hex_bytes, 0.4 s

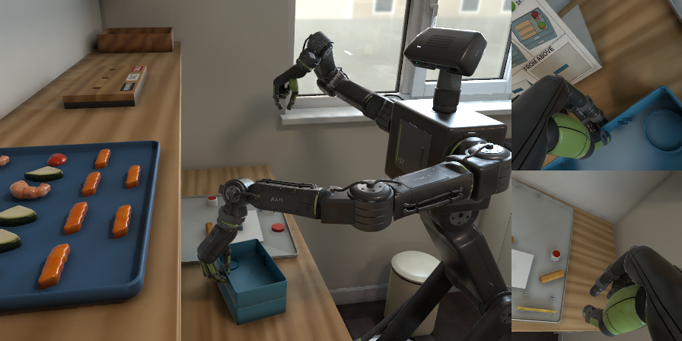R 96 366 1384, 0 100 -1, -97 1 24, 4, tips 15 33 124, 16 61 125, 6 44 74, -10 40 66, -21 39 59. L -83 658 881, 27 96 4, 90 -27 33, 1, tips 16 -37 125, 22 -53 126, 5 -53 125, -12 -52 121, -28 -51 109. Base. Camera 740, 0 40 92, 100 0 0

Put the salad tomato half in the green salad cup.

800800800800800800F46800800800800800800800800800800800800800800800808804809800800800CCD7F48628047F57907FF80079580280078180C7FD76D800800800800
